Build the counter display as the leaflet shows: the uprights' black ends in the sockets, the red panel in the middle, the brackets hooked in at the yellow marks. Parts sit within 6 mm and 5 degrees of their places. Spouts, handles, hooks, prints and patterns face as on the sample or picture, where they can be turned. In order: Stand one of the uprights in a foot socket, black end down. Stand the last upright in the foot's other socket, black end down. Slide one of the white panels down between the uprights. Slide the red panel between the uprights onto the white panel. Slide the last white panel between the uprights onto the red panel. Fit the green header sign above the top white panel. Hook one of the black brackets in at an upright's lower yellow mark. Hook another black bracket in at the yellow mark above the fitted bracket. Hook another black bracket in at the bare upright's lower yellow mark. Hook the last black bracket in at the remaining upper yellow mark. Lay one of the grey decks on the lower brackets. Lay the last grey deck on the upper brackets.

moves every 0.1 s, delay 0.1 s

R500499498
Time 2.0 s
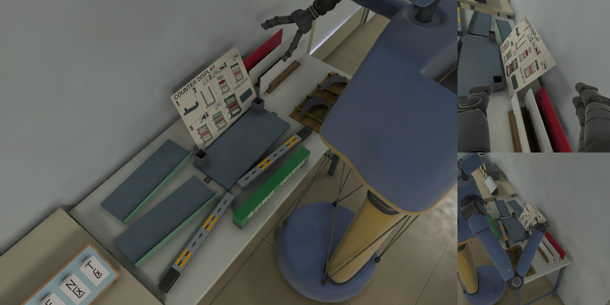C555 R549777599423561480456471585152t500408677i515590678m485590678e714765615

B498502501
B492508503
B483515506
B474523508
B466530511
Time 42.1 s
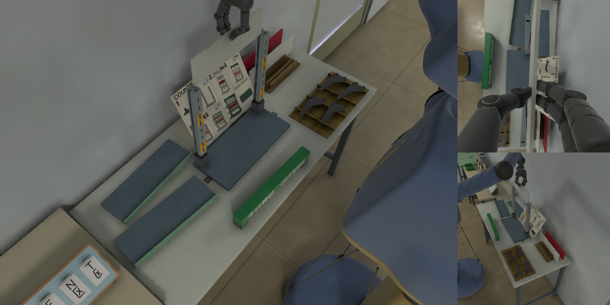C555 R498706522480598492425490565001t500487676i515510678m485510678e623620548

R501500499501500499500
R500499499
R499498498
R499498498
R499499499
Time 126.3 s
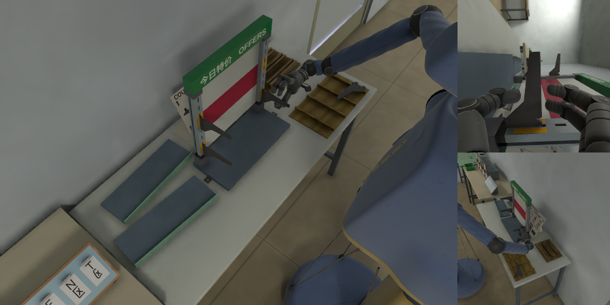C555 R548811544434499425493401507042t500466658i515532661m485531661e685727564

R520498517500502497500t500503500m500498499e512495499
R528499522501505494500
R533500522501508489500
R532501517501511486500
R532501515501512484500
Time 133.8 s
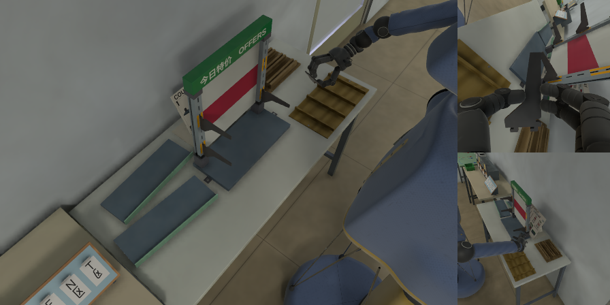C555 R590800564423550460440422519024t500474659i515519660m485522660e740694548

R465475475500491517500
R465472475500491518500
R467471474500491518500
R467469473500491518500
R467467472500491518500e473507514
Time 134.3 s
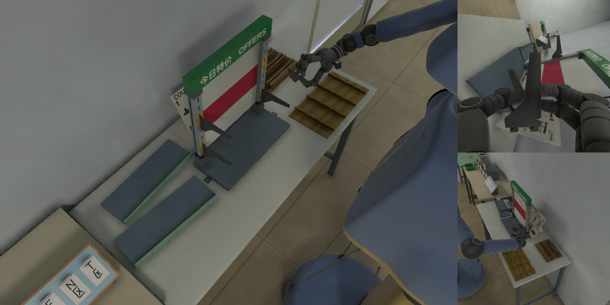C555 R571786551419525447464407510024t500474659i515519660m485522660e729695554

R468465472500491518500i500494498e470507514
R469464472500492518500
R471465474500492517500
R476473483499494513500
R482482493499496508500
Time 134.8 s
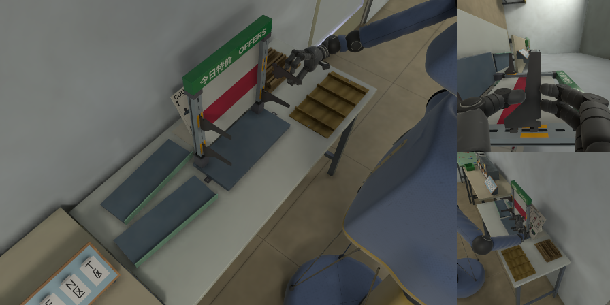C555 R555768537424502435493400506023t500474659i515519660m485522660e715699561

R490491498
hold
hold
hold
R496498503500502499500
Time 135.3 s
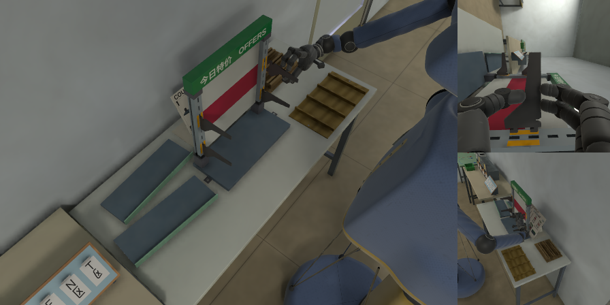C555 R552765537426497433497400507023t500474659i515519660m485522660e710701563

R491498507499502498500
R491498507499502499500
R495499503
R498499500
R499498498
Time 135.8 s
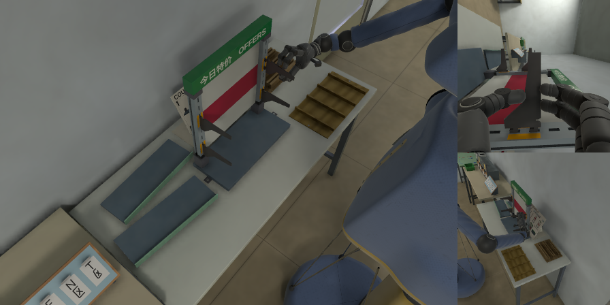C555 R548766540424498435496400508023t500474659i515519660m485522660e708701563

R499498497
R499498497501500499500
R499498498501499500500
R500498500500498501500
R501499503500495500500
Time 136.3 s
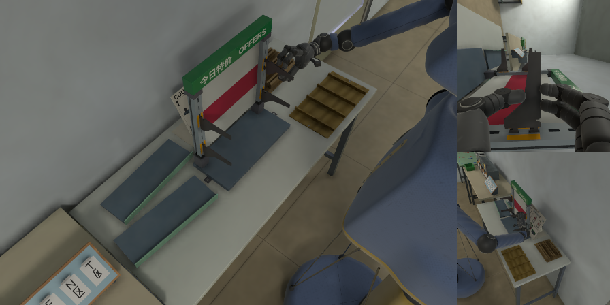C555 R548765540425498434496400508023t500474659i515519660m485522660e708701563

R502498505500494500500e488500504
R502498504500493500500
R502498503500493500500
R501498502501495500500
R501498500
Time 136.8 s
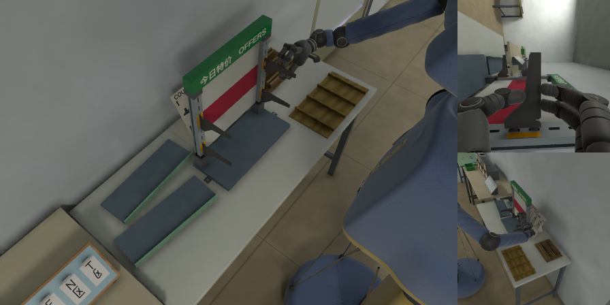C555 R549765542432498426495400508023t500474659i515519660m485522660e702701565

hold
hold
R498498501500499500500
R496499503
R496501502500499500500
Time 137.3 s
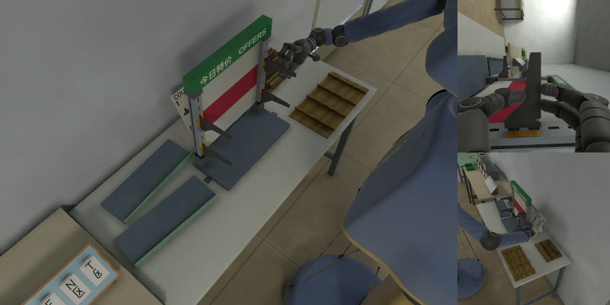C555 R549765543434498425495400507023t500474659i515519660m485522660e701701565

R498504500t500507497i500496499m500494497
R500505498t500502499i500499500m500498499
R501504498t500499500i500501500m500501500
R501502498t500498500i500503500m500503500
R500501498t500496500i500504500m500504500
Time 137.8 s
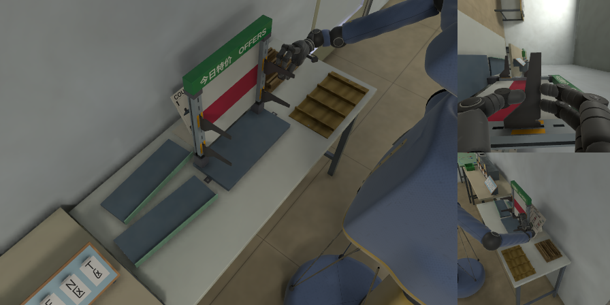C555 R548768544434498425494400507024t500474659i515520660m485522660e699702566

Rt500495500i500505500m500505500
R500499499t500493500i500510500m500508500
Rt500496499
hold
Rt500499500i500503500
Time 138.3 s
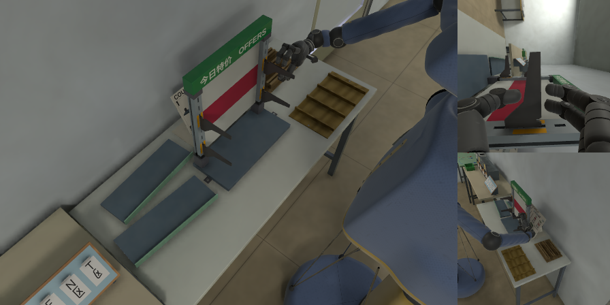C555 R548769544434498425495400507041t500467659i515530661m485531660e699703566

Rt500493507i500508506m500507506
Rt500476517i500525516m500525516
Rt500457519i500546518m500545519
Rt500456512i500550511m500550511
Rt500466502i500534502
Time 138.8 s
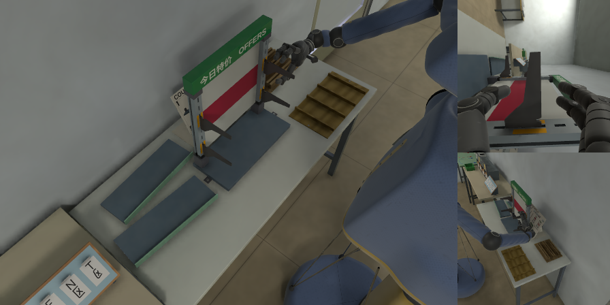C555 R548769544434498425494400507108t500435678i515566679m485566679e699703566

Rt500481497i500515498
Ri500504499m500504499
hold
R501498499t500499500
R504498502
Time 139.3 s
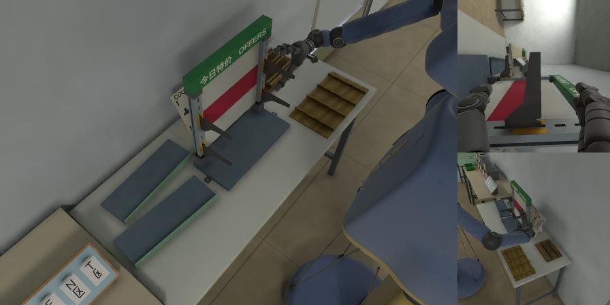C555 R548769544434498425494400507152t500408676i515590678m485590678e699703566

R510498507500500499500t500505500i500496500m500496500
R523498512500502497500t500512500i500488500m500488500
R535496512500504495500t500512500
R542493498500508492500t500510499i500490499m500490499e550480484
R541491479501510488500t500508500i500489500m500490500
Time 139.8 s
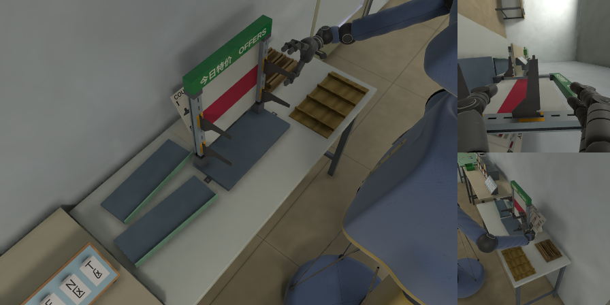C555 R559768549431501428490401508136t500420677i515579678m485578679e708700563

R528492460502511487500t500506500i500489500m500489500
R512495448504511487500t500506500i500488500m500488500
R494500444504509488500t500506500i500489500m500489500
R481502447505508489500t500507500i500489500m500489500
R470505451505508490500t500508500i500488500m500488500
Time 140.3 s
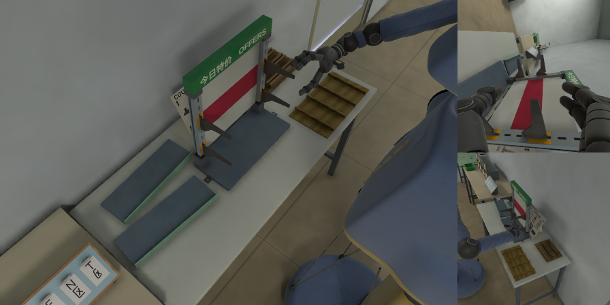C555 R566767527421520443470405508110t500430677i515562678m485562678e732693552

R464506455505508491500t500508500i500488500m500489500e476497514
R459508460505508492500t500509500i500488500m500488500e462496520
R456510466504509492500t500509500i500488500m500488500e452499522
R452513472504510492500t500509500i500488500m500488500e444501523
R449514478504510491500t500509500i500488500m500488500e437500523
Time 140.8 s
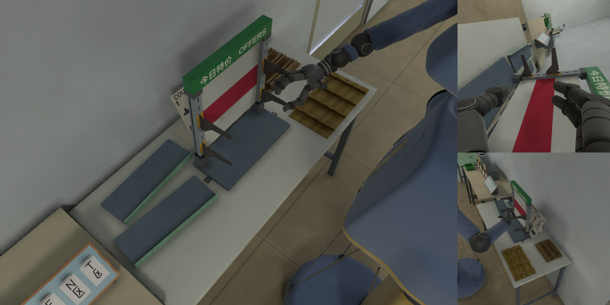C555 R546772507418537457457410506080t500443677i515545678m485545678e717692560

R447515485504510491500t500509500i500488500m500488500e432499521
R448516491503511492500t500512500i500488500m500488500e432499517
R465511495502508494500t500512500i500487500m500487500e455500510
Rt500512500i500487500m500487500
R499498499501501500500t500512500i500489500m500489500
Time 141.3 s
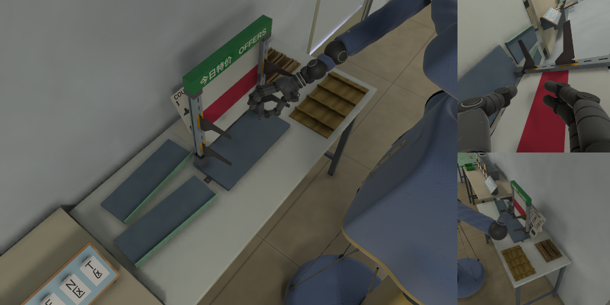C555 R524781503418550472446416509046t500459677i515527678m485527678e685692570

R501497499t500513500i500494500m500494500
Rt500513500i500497500m500496500
Rt500513500
Rt500502499i500497499m500497499
R499499499t500503500i500499500m500500499
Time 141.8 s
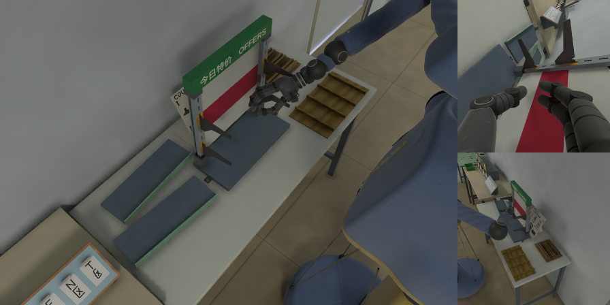C555 R524780503418550472446416509018t500477677i515519678m485518678e684692570

R499499499t500503500
Rm500501500
hold
hold
hold
B499501499
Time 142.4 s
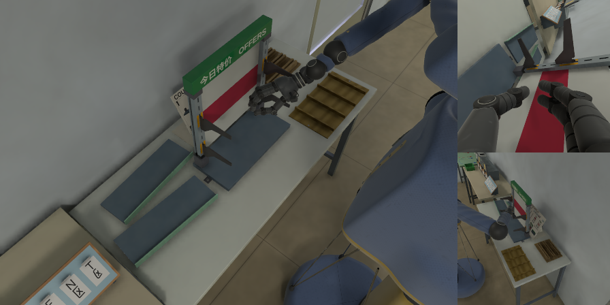C555 R523780503418550472446416509015t500481677i515518678m485518678e684692570

B496505498
B492512495
B487519492
R500498496 B482525488
B477531486
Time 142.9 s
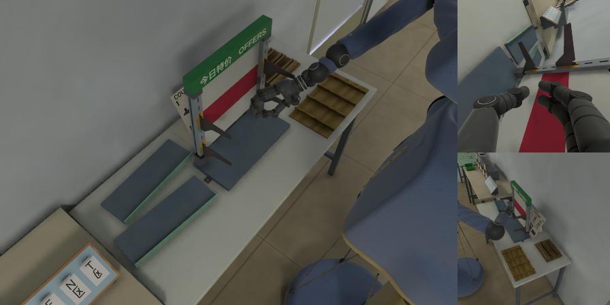C555 R525780498417550474447416510015t500481677i515518678m485518678e686692564

B474537483
B470543481
B467547479
B464551477
B462555475
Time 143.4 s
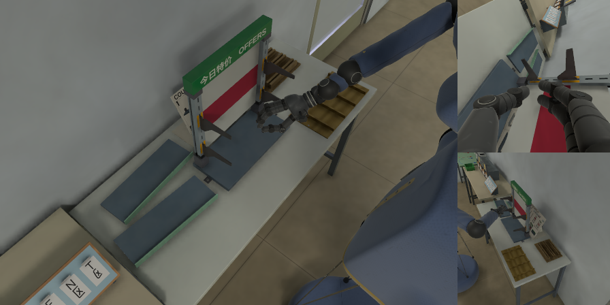C555 R531780479416550479447416513015t500481677i515518678m485518678e695692536

B460558474
B459560473
B458561472
B457561472
B457561473
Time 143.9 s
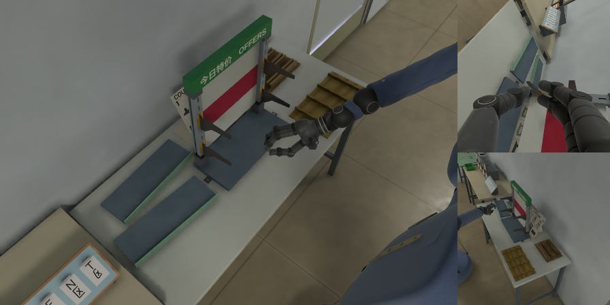C555 R536780452414550488449416519015t500481677i515518678m485518678e705692494

B459560474
B460558474
B462555475
B464551477
B467547479
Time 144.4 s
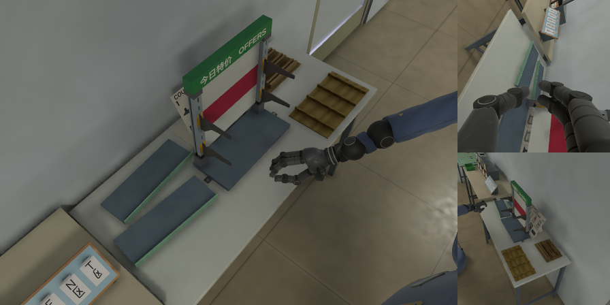C555 R539780425413550496451416523015t500481677i515518678m485518678e711692450

B471542481
B475537483
B478531486
B482525489
B487518492
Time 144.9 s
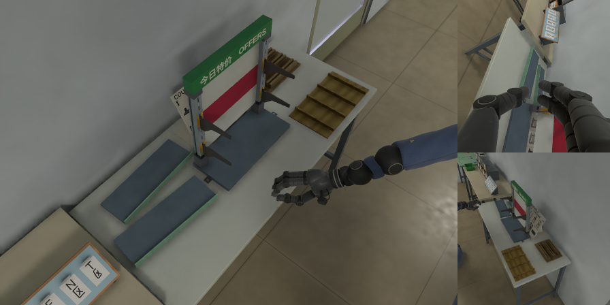C555 R540780407413550501452416526015t500481677i515518678m485518678e713692419

B492511494
hold
hold
hold
hold
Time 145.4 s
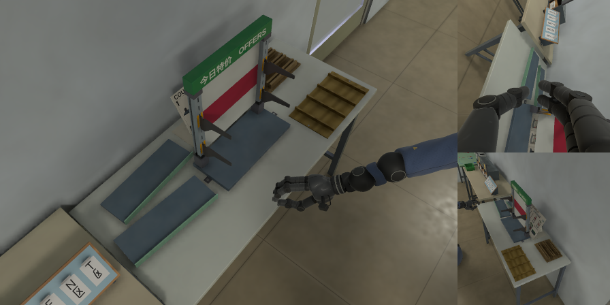C555 R540781404413550502453416527015t500481677i515518678m485518678e714692411

hold
R479508497499503496500
R460519500498505492500
R448526501498506490500e429499531
R449526502498507490500e429497527
